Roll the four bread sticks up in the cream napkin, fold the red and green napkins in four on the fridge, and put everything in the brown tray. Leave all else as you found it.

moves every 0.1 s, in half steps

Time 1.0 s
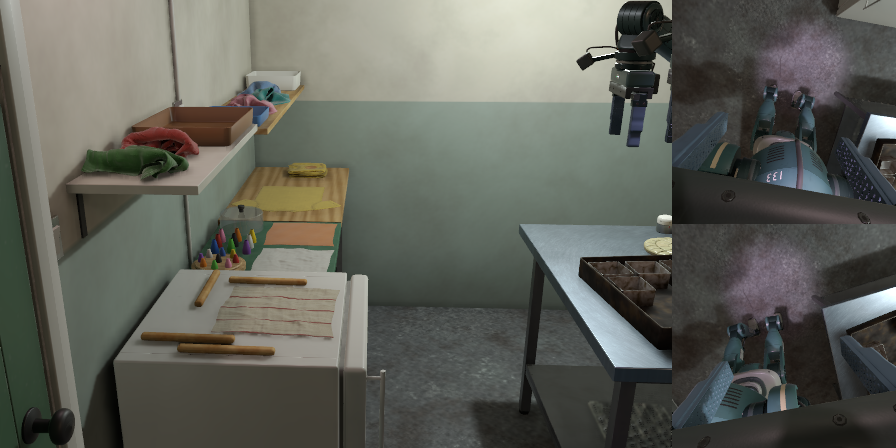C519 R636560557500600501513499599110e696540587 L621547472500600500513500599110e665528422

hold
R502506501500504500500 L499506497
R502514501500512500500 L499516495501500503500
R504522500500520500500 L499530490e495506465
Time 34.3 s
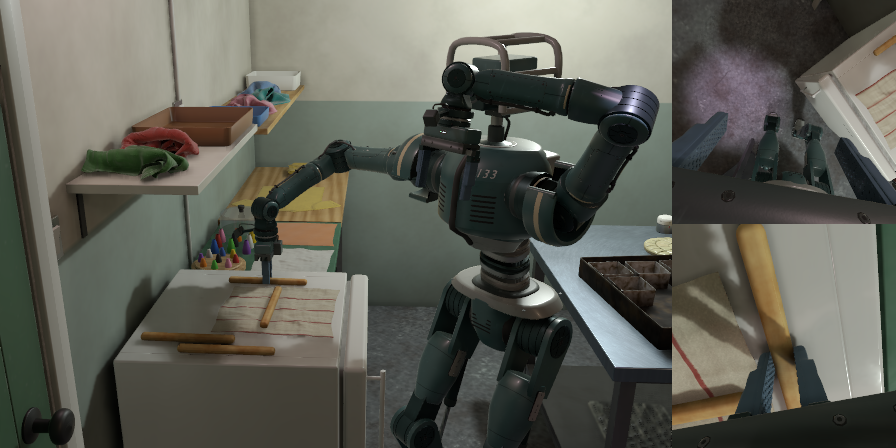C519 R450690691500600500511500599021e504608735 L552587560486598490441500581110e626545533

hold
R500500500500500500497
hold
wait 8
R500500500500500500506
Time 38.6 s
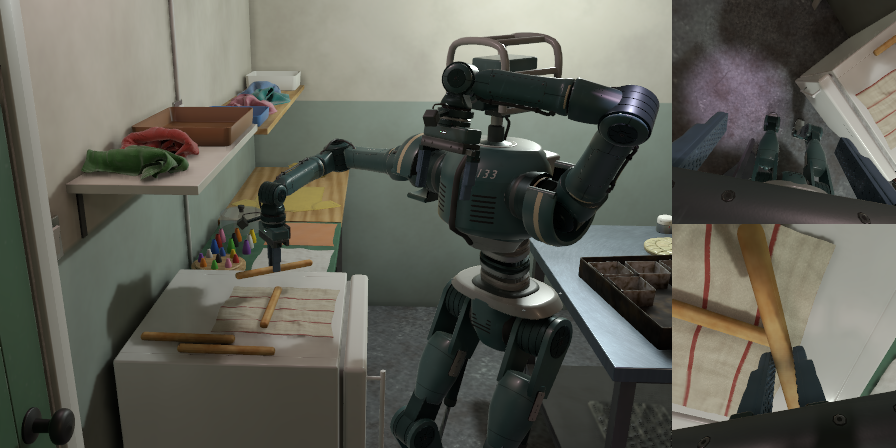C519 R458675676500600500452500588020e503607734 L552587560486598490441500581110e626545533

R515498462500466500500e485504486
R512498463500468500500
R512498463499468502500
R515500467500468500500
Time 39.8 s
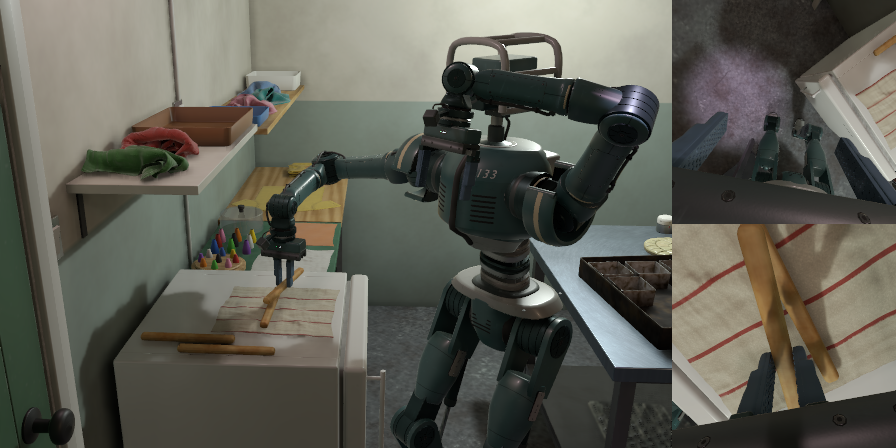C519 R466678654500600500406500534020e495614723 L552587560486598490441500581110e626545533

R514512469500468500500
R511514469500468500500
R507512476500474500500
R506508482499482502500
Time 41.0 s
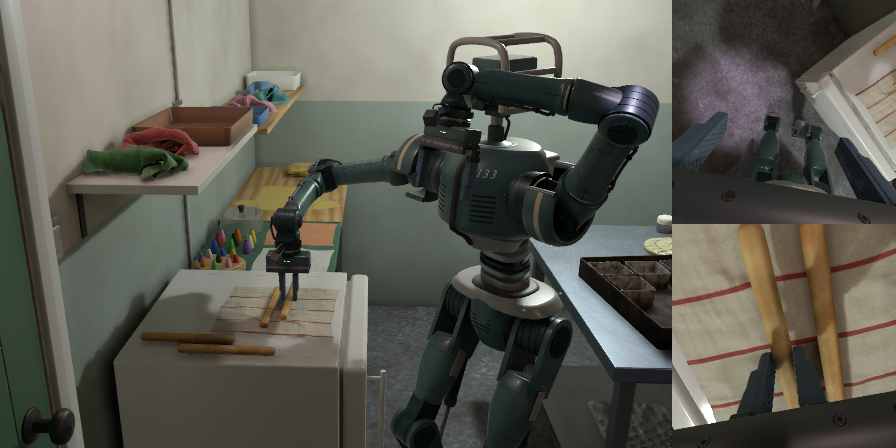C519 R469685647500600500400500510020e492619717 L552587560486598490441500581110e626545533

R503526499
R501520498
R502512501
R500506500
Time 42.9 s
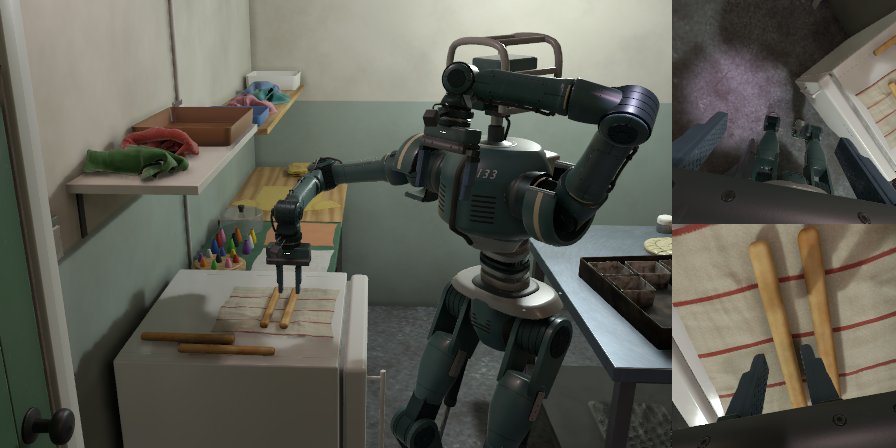C519 R469678646499600500401499512034e492617717 L552587560486598490441500581110e626545533

R491482481498528503500
R486486473500532504500
R481486466500534504500
R479486460498534503503e482502464
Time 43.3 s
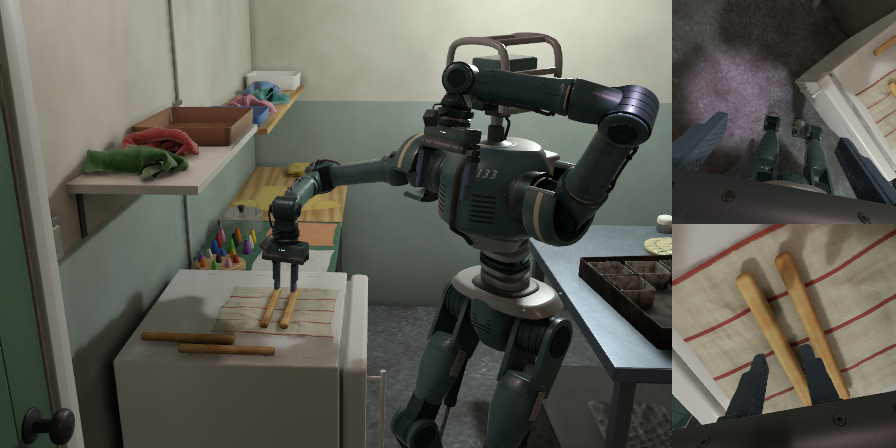C519 R466675641496600500406497535034e489619712 L552587560486598490441500581110e626545533

R477490456498534503500
R474492453500534504500
R472492449499534506500
R472492449497534505500
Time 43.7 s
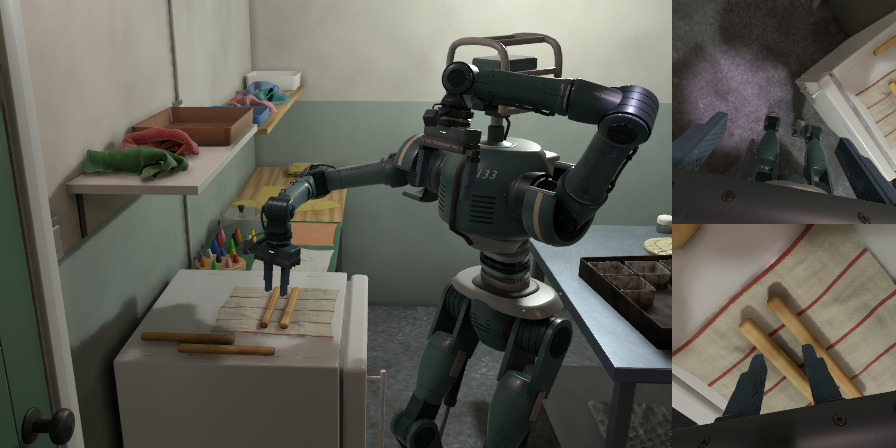C519 R461673631493600500418494557037e485620702 L552587560486598490441500581110e626545533

R473496452498534503500
R473498452498534503500
R474498453497534505500
R477500456497534505500
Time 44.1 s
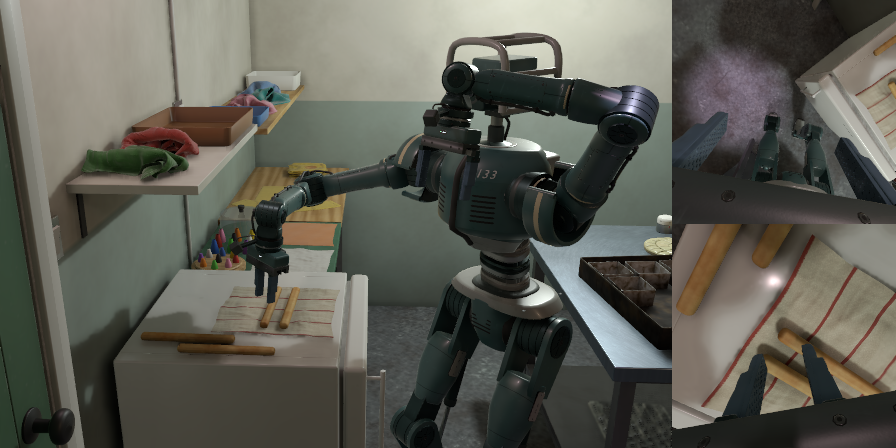C519 R455672620490600501436493576037e483622691 L552587560486598490441500581110e626545533

R476502458496534507500
R476504458494532506500
R474504457494532506500
R474506457495534504500
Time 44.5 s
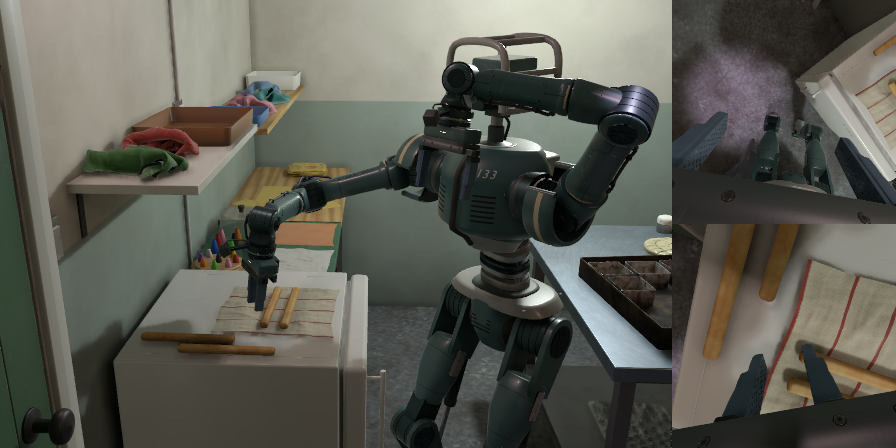C519 R450673611486599501457493590037e482623681 L552587560486598490441500581110e626545533

R472508456495534504500
R472508456494534506500
R474510457494534506500
R472512456494534506503
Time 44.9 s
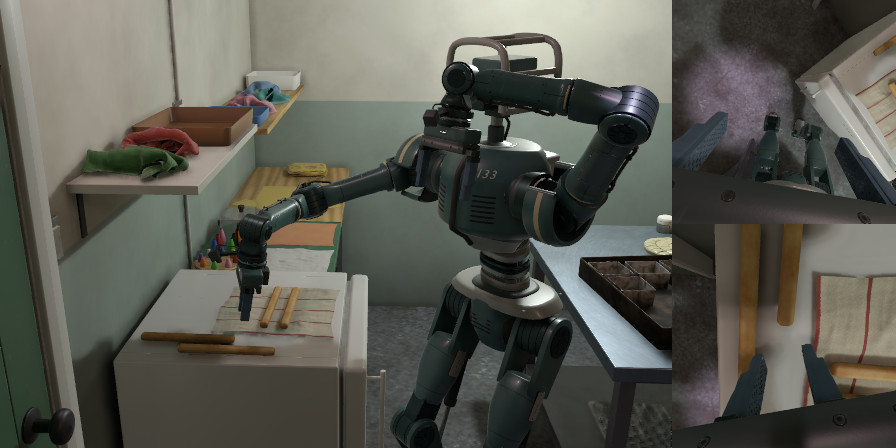C519 R444675602483599501482496598037e483624669 L552587560486598490441500581110e626545533

R472514456494532506500e507496444
R472514456494532506500e510492443
R477512464495526504500
R486510476496518502500
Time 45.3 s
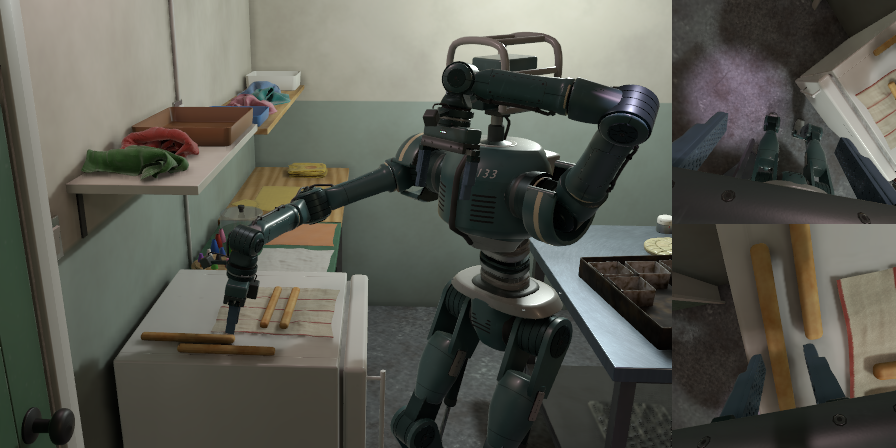C519 R438678593480598502505499600040e485623657 L552587560486598490441500581110e626545533

R493504489
hold
hold
hold
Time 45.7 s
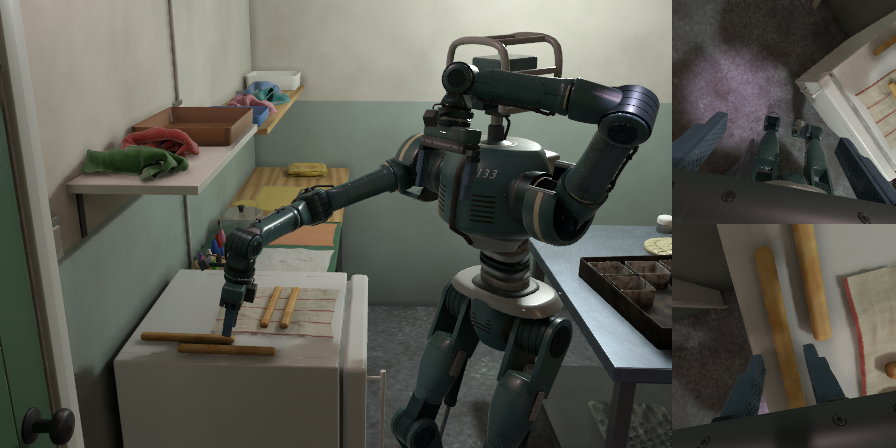C519 R437678592479598502508500600040e486623655 L552587560486598490441500581110e626545533

R496510500
R494520499500502500500
R492528498
R490530497
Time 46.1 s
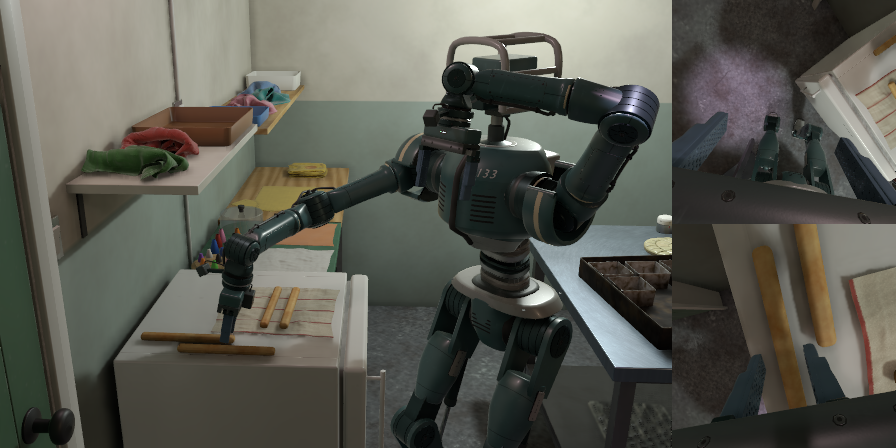C519 R436682591479598502509500600040e487624654 L552587560486598490441500581110e626545533

R494530499
R498528499
R500526500
R500520500
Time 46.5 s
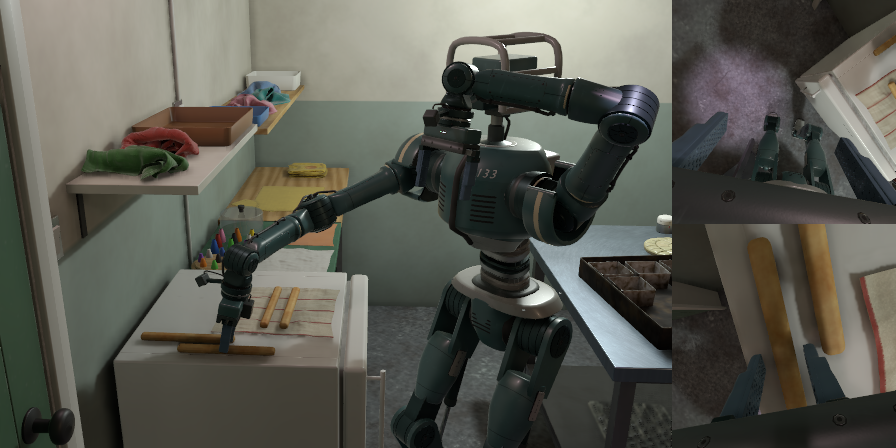C519 R435688591479598502509500600040e488626651 L552587560486598490441500581110e626545533

R500516500
R500510500
hold
hold
hold
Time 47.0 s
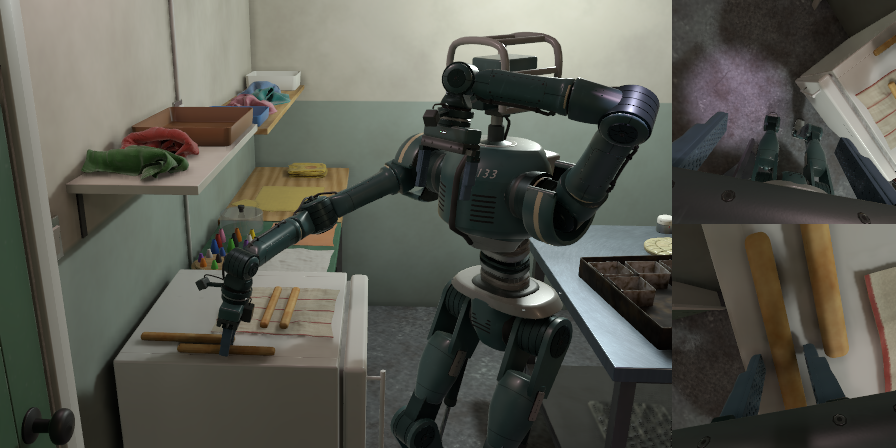C519 R435690591479598502509500600040e489627651 L552587560486598490441500581110e626545533

R500500500500500500497
R500500500500500500496
hold
R500500500500500500497
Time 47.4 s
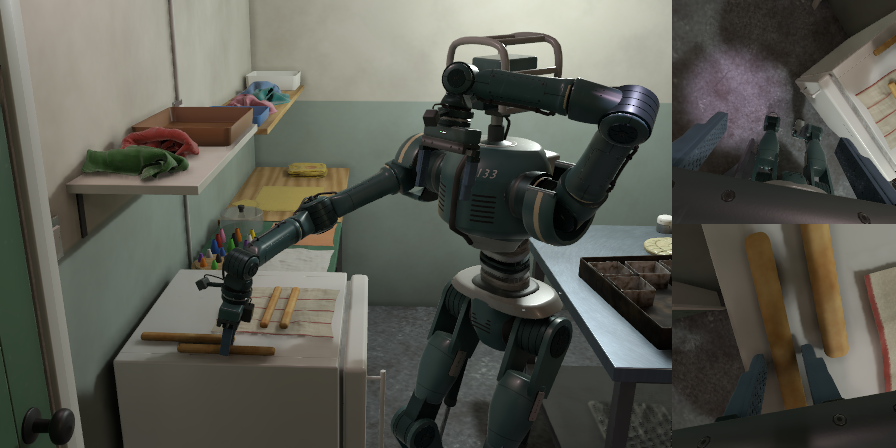C519 R435690591479598502509500600033e489627651 L552587560486598490441500581110e626545533

hold
R500500500500500500497
hold
R500500500500500500497
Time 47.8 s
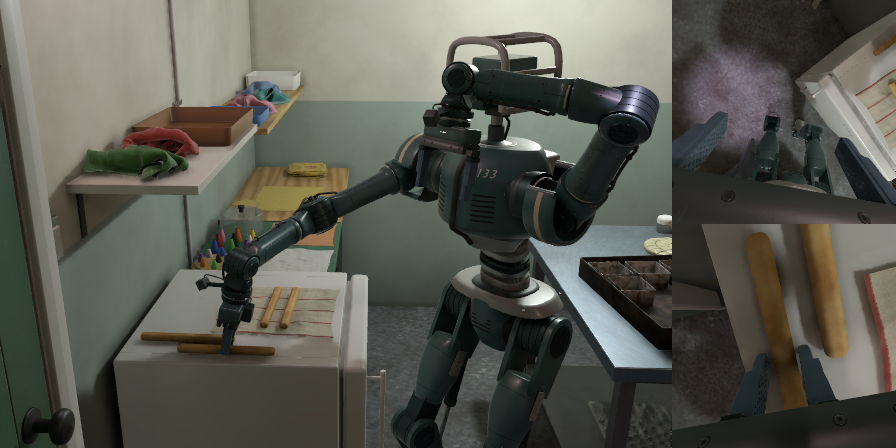C519 R435690591479598502509500600027e489627651 L552587560486598490441500581110e626545533

hold
R500500500500500500497
hold
R500500500500500500497
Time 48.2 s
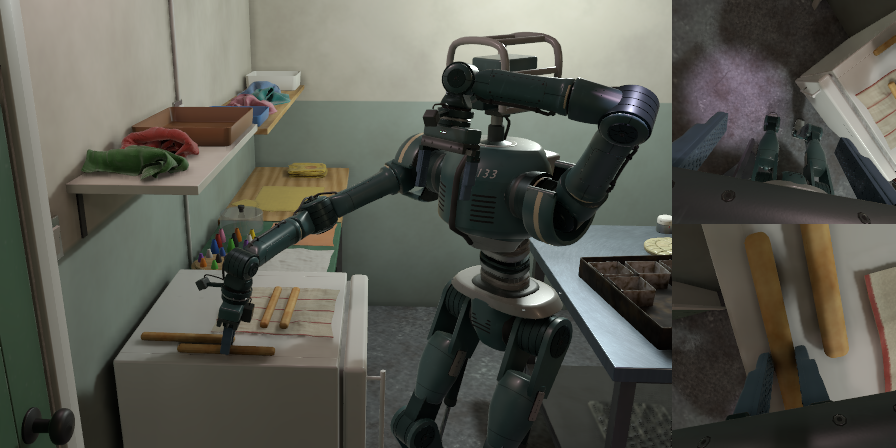C519 R435690591479598502509500600023e489627651 L552587560486598490441500581110e626545533

hold
hold
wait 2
R500488500500502500497
R502474501500502500496
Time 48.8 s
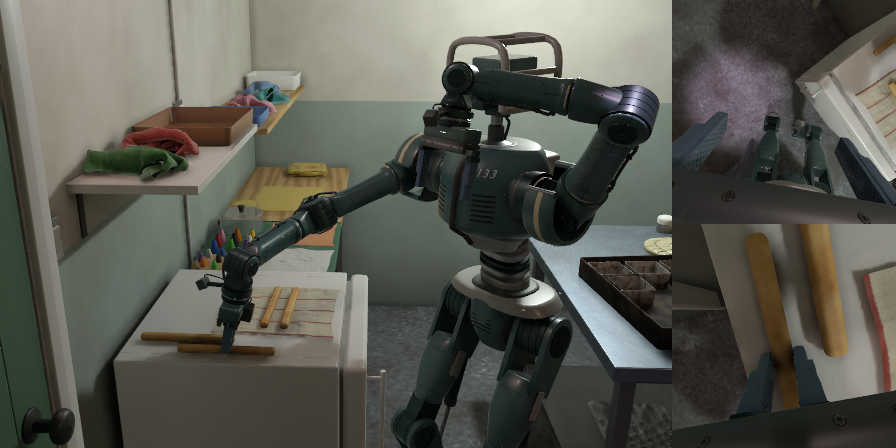C519 R435689591479598502509500600020e489627651 L552587560486598490441500581110e626545533

R503460502
R505454503
R505456503
R506466506500496500500
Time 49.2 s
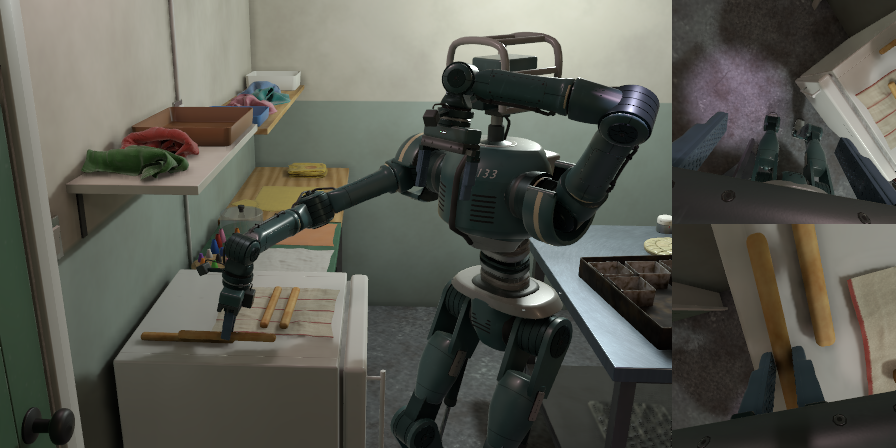C519 R436680592479598502510500600018e487624654 L552587560486598490441500581110e626545533

R510476511500484500500
R513482517500474500500
R516486524500468500500e487498550
R519486532500466500500e486496559
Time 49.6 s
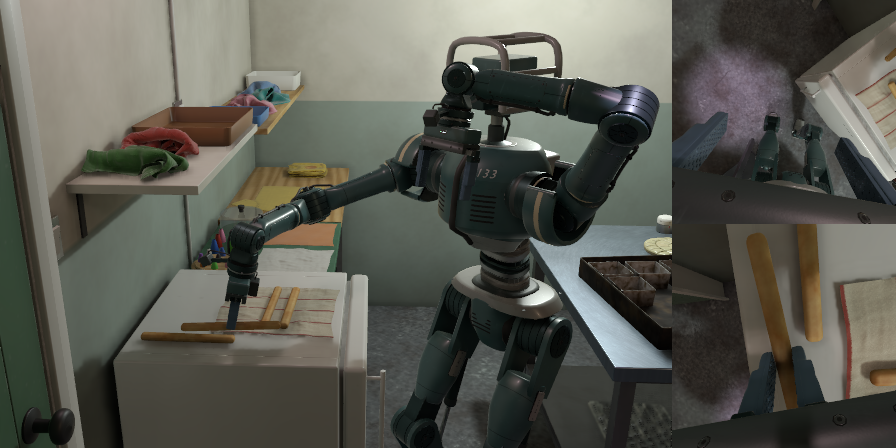C519 R439676595479598499493500600018e484624662 L552587560486598490441500581110e626545533

R519486539500466500500e489498566
R520490544500466500500e493500568
R522490550500466500500
R525492552501468498500
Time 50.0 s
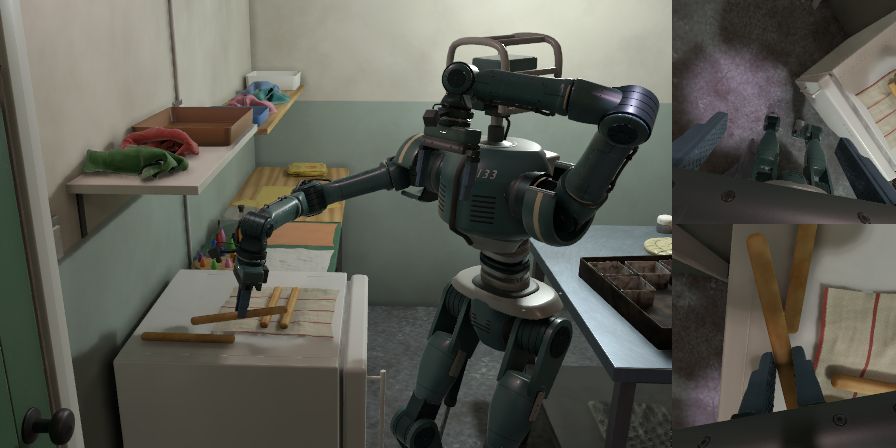C519 R443673604480598493468500595018e482624677 L552587560486599490441500581110e626545533

R526494555501468498500
R524494554500466500500
R523496551500466500500
R523498548500466500500
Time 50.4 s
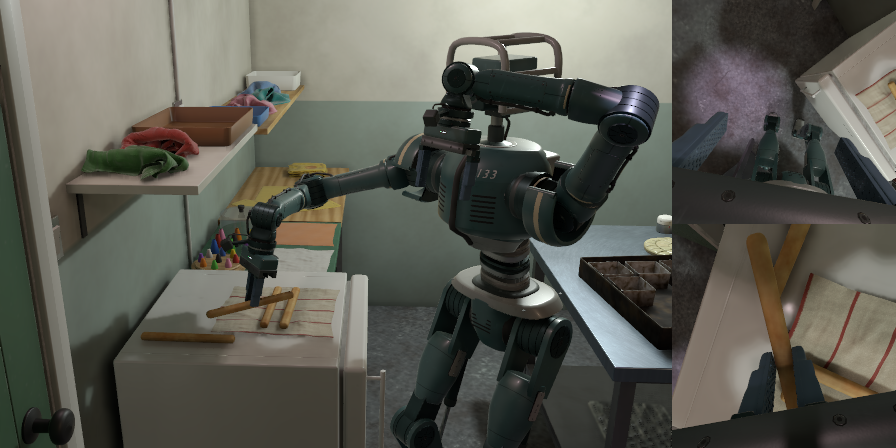C519 R449672616482598488445500584018e484623692 L552587560486598490441500581110e626545533

R520498544500468500500
R520500542501468498500
R520502542503466499500
R520506542502466501500
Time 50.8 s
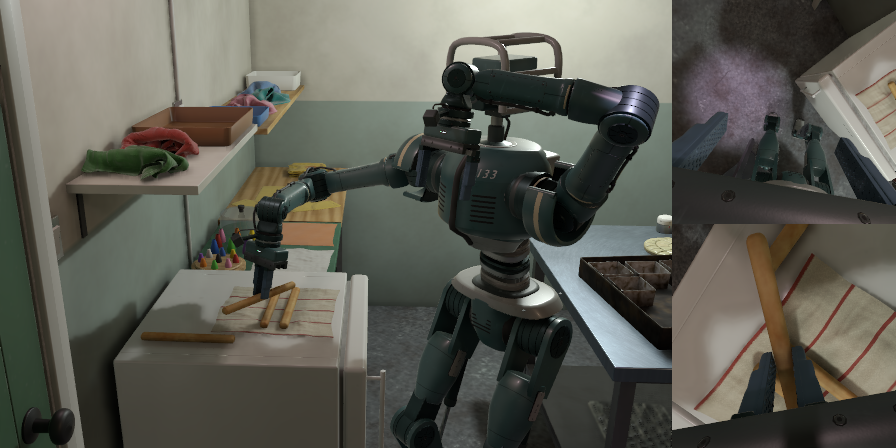C519 R453672625486598485426500568018e486621703 L552587560486598490441500581110e626545533

R520508542500468500500
R519508539500468500500
R518510541500466500500
R518512541500466500500
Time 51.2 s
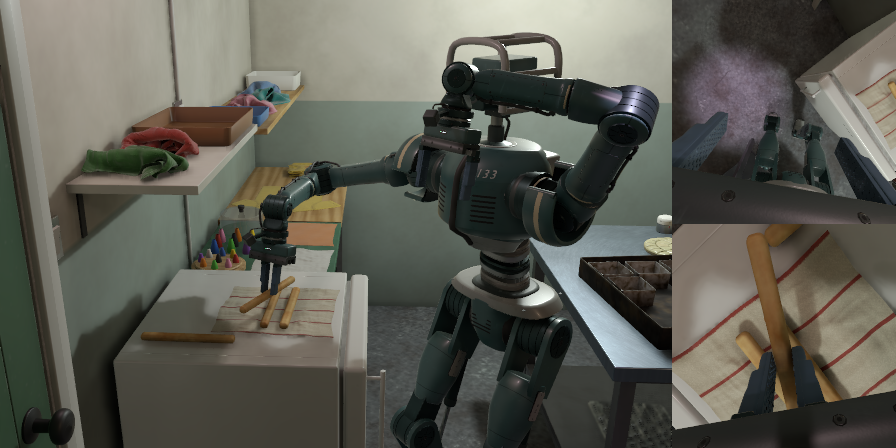C519 R457674634490598482412499547018e490619713 L552587560486598490441500581110e626545533

R520514542501468498500
R520514542501468498500
R520516542500466500500
R517518538500468500500
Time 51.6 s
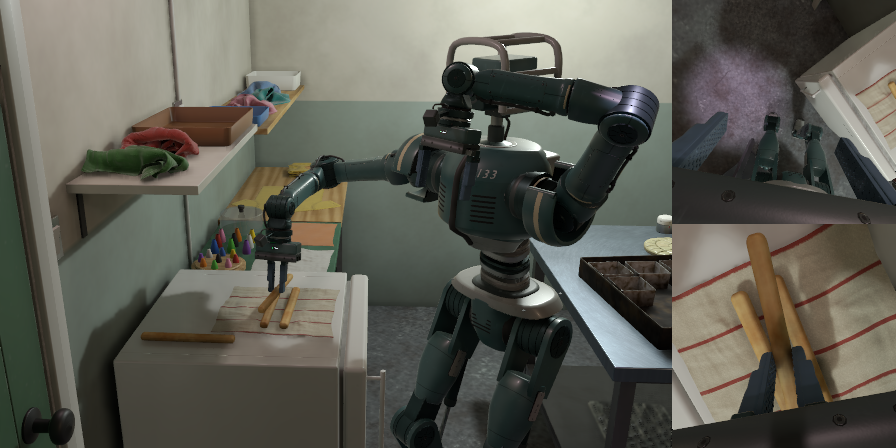C519 R462677643495598480403500524018e494616722 L552587560486598490441500581110e626545533

R514516531500474500500
R510510522500482500500
R506506510
R501502503500498500500
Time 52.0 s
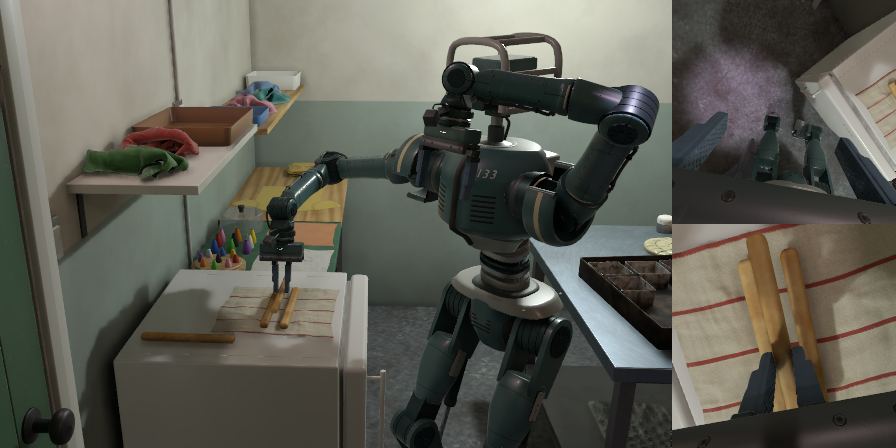C519 R464679648498598479401500510018e497615725 L552587560486598490441500581110e626545533

hold
hold
R500504500
R500508500
